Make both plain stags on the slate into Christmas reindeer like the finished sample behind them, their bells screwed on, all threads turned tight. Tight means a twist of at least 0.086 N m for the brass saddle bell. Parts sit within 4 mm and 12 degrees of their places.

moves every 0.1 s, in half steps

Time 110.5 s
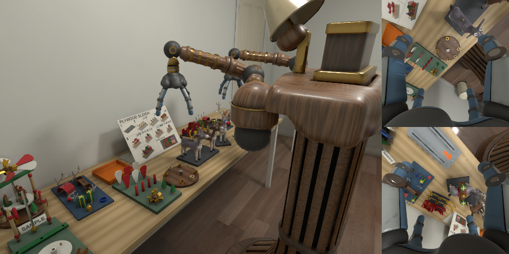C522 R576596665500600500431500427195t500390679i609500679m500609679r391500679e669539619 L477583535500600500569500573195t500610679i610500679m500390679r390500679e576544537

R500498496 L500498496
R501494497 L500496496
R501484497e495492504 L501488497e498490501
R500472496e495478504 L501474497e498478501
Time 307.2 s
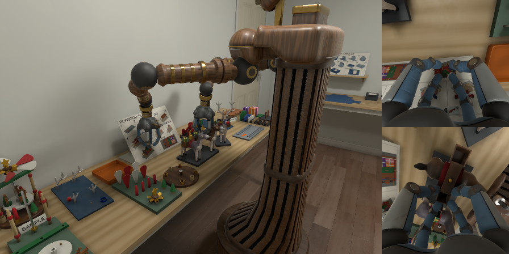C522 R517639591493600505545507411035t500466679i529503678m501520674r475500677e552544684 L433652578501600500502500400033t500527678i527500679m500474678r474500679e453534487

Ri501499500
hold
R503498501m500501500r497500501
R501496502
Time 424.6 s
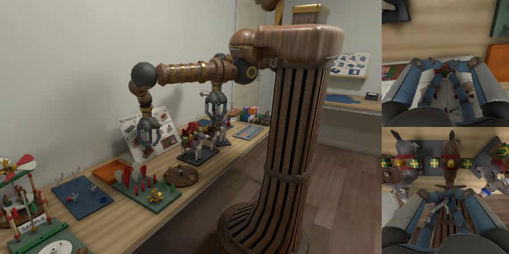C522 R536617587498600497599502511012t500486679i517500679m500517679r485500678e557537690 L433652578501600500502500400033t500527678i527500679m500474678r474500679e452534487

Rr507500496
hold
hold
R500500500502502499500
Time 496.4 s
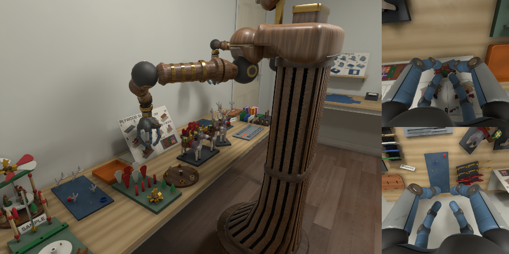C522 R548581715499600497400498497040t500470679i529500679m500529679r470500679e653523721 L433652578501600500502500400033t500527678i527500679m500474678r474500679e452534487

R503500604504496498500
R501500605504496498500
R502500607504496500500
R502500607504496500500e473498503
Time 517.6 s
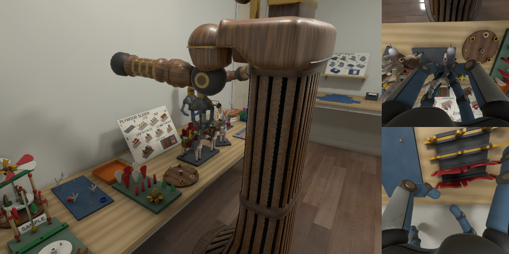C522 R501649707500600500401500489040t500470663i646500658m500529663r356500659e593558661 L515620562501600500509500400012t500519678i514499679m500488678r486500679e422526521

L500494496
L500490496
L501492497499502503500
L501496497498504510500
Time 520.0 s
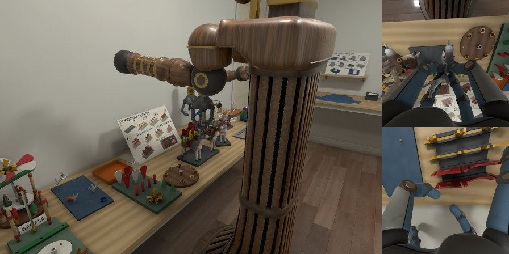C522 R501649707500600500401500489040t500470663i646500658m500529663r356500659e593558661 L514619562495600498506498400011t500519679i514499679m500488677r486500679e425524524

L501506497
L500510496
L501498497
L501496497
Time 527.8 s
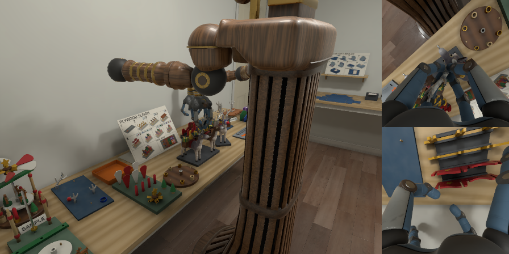C522 R501649707500600500401500489040t500470663i646500658m500529663r356500659e593558661 L515618562510599491447497415009t500517678i514500679m500489677r487501679e419532517

hold
hold
hold
L498500496r509498495
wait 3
L501500497
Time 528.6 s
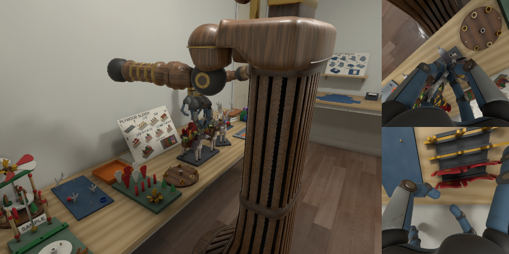C522 R501649707500600500401500489040t500470663i646500658m500529663r356500659e593558661 L514619562510599491447497415009t500517678i514500679m500489677r487500679e419532517

L502502495499498503500
L502504495498498505500
L501504497
L501504497
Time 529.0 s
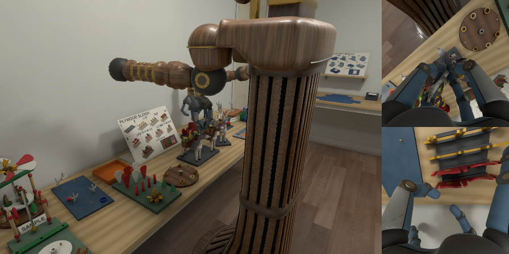C522 R501649707500600500401500489040t500470663i646500658m500529663r356500659e593558661 L515620562508599490448495415009t500517678i514500679m500488677r487500679e420532519

L500504496
L500504496
L501504497
L501504497
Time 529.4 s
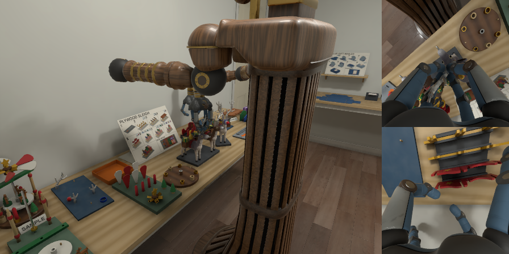C522 R501649707500600500401500489040t500470663i646500658m500529663r356500659e593558661 L515621562508599490448495415009t500517678i514500679m500488677r487500679e420532519

L501504497
L501502497e501500502
L501502497e500498500
L500504496e497500497
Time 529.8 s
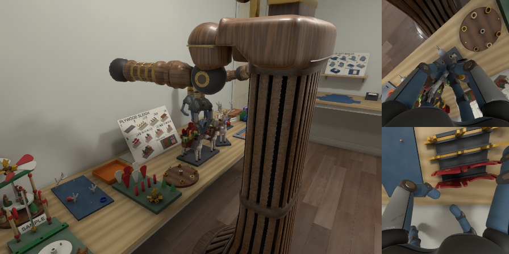C522 R501649707500600500401500489040t500470663i646500658m500529663r356500659e593558661 L515622562508599490448495415009t500517678i514500679m500488677r487500679e420532519

L500504496
hold
L501502497
hold
hold
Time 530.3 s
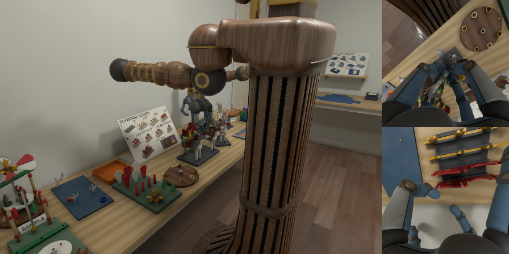C522 R501649707500600500401500489040t500470663i646500658m500529663r356500659e593558661 L515622562508599490448495415008t500516677i514500679m500488677r487500679e420533519

hold
L500500496497460503500t500499500i494499497m500504498r504499498
L500500496494426507500t500501500i499500500m500501500r501500500e499502498
L500498496498446505500t500499500i499500500m500501500r501500500
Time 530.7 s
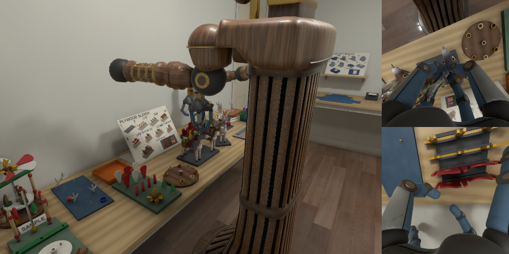C522 R501649707500600500401500489040t500470663i646500658m500529663r356500659e593558661 L515622562508599490474492404010t500517678i514501679m500488678r486499679e420533519

Lt500499500i499499500m500501500
L501500497500498500500i499499499
Lt500499499
L501500497500498500500t500501499i501499499m499500499r500502499
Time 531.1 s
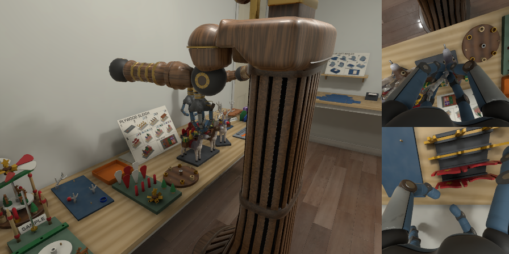C522 R501649707500600500401500489040t500470663i646500658m500529663r356500659e593558661 L515622562508599490482492402011t500517678i515501679m501487678r485499680e420532519

L500500496503490503500t500507499i508498499m499492499r493502499
L502500495507480506500t500509500i510498499m499489499r490502498
L501498493508476507500m499489501r490501499
L500496496506476508500t500501501i504500500m500494501r495500500
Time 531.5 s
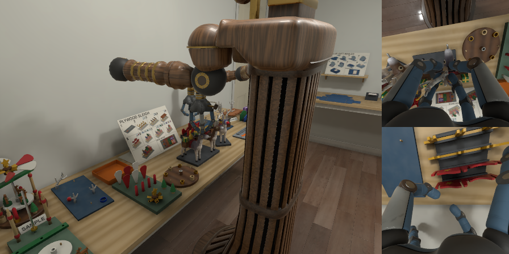C522 R501649707500600500401500489040t500470663i646500658m500529663r356500659e593558661 L515622561504600495497496400029t500526678i524499678m500477678r476501678e420531519

L498496496506476508500t500497501i500500501m500499502r499499501
L500498496508478507500t500497501e509486509
L500500496507486506500
Lr501500500
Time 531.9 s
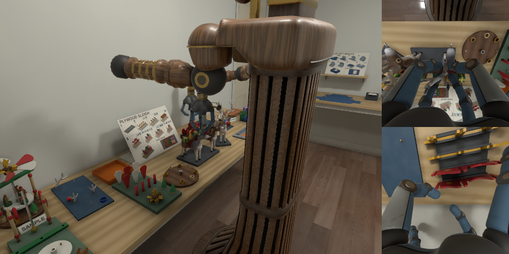C522 R501649707500600500401500489040t500470663i646500658m500529663r356500659e593558661 L514622561500600500511500401027t500523679i523499679m500477679r476500679e421529521

hold
hold
Lt500502500i502501500m500498500r499500500
L501498497
hold
Li501500500r499500500
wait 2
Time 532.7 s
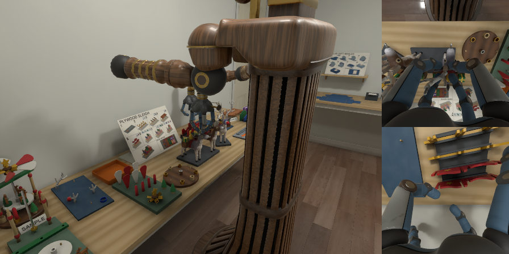C522 R501649707500600500401500489040t500470663i646500658m500529663r356500659e593558661 L514622561500600500511500401030t500525679i525500679m500475679r475500679e421529521

L500486496
L500462496
L499436498
L497416499e496452486
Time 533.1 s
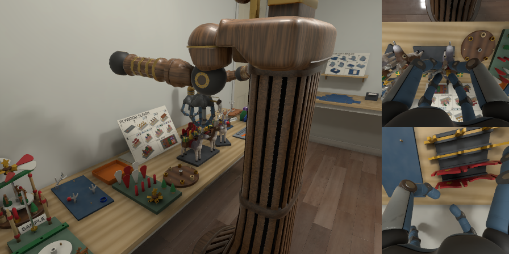C522 R501649707500600500401500489040t500470663i646500658m500529663r356500659e593558661 L514614561500600500510500401030t500525679i525500679m500475679r475500679e421525520

L476424491498500501500e485450467
L440456479
L414488469
L401510465
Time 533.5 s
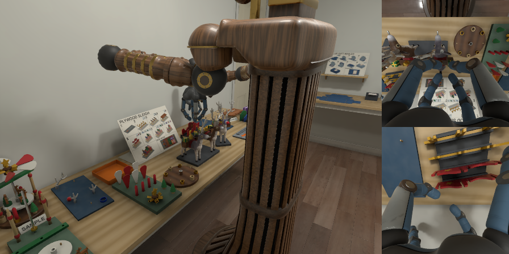C522 R501649707500600500401500489040t500470663i646500658m500529663r356500659e593558661 L500604557500600500510500401030t500525679i525500679m500475679r475500679e414518506

L399522466498502501500e457508399
L402526467e464506400
L405524468e471510401
L404524466499500503500e475510401
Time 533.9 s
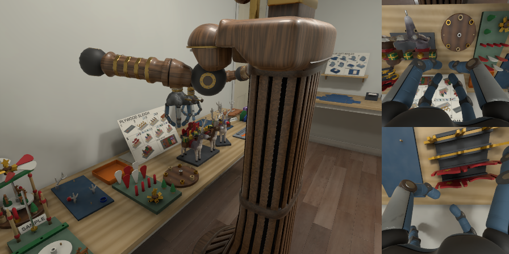C522 R501649707500600500401500489040t500470663i646500658m500529663r356500659e593558661 L478610550500600499509499400030t500525679i525500679m500475679r475500679e405520482

L401522465499502503500e483508404
L401524465e486508405
L402524467e494506413
L402524467499500503500
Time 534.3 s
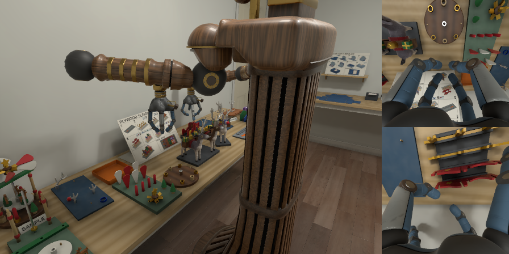C522 R501649707500600500401500489040t500470663i646500658m500529663r356500659e593558661 L459615544500600498508498400030t500525679i525500679m500475679r475500679e402521460

L402522467
L402522467499502503500
L403524465e504506437
L402524467e506504445
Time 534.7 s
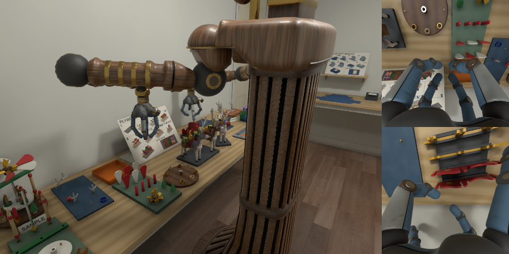C522 R501649707500600500401500489040t500470663i646500658m500529663r356500659e593558661 L434621536499600498507498400030t500525679i525500679m500475679r475500679e403523443

L402524467499500503500e506506456
L402524467e506510456
L402522467499502503500e506512460
L404522466e506512469
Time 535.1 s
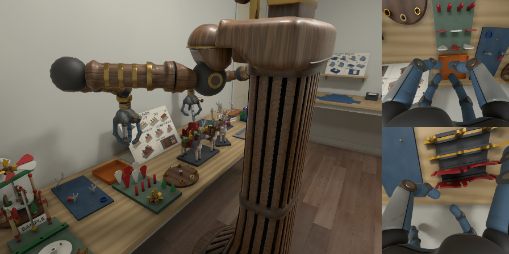C522 R501649707500600500401500489040t500470663i646500658m500529663r356500659e593558661 L412626529498600497506497400030t500525679i525500679m500475679r475500679e405525432

L405522468e505512476
L402524467499500503500e503516483
L402524467e502518490
L403522469499502503500e501516493
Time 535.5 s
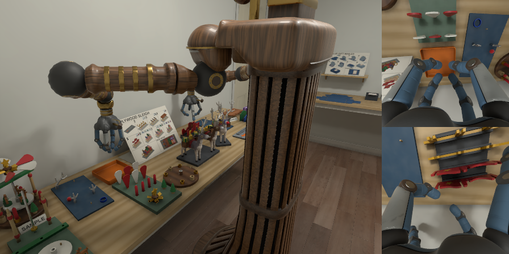C522 R501649707500600500401500489040t500470663i646500658m500529663r356500659e593558661 L392631523498600496506496400030t500525679i525500679m500475679r475500679e406528427

L403522469e500518496
L403522469e499522498
L405524468500500504500e498524505
L404524466e495524513
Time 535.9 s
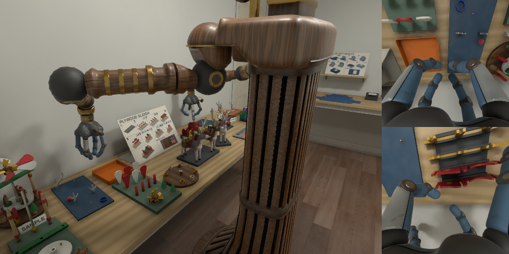C522 R501649706500600500401500489040t500470663i646500658m500529663r356500659e593557661 L368637515497600495505496400030t500525679i525500679m500475679r475500679e406532426

Re491508500 L403524469499502503500e496528520
L402520472e493524527
L404524471
L405524468500500504500
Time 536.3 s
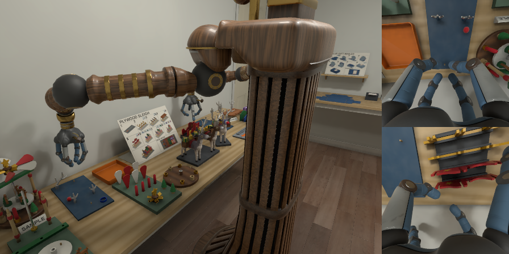C522 R501649707500600500401500489040t500470663i646500658m500529663r356500659e593559661 L345643508497600495504495400030t500525679i525500679m500475679r475500679e405538429

L407522469
L411520472497502503500e491530554
L426522476e492528556
L448522486e496528546
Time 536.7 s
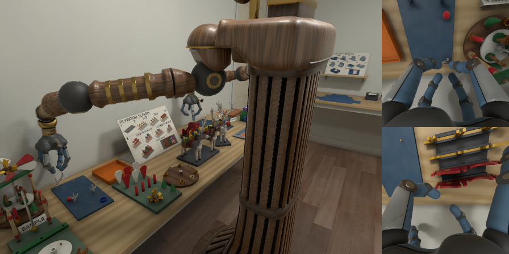C522 R501649707500600500401500489040t500470663i646500658m500529663r356500659e593558661 L327648502497600494503494400030t500525679i525500679m500475679r475500679e404544438

L473518493e499524531
L490506498e501512517
L500500500e499506513
Le499502513
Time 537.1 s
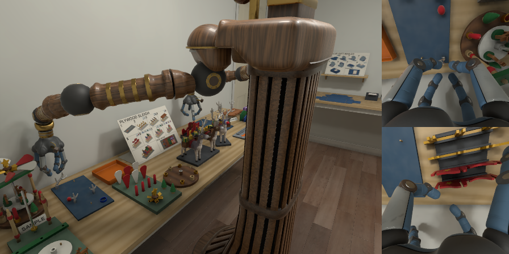C522 R501649706500600500401500489040t500470663i646500658m500529663r356500659e594558661 L324650501496600494503494400030t500525679i525500679m500475679r475500679e404547441

L503498501501500502500
hold
hold
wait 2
L504496500
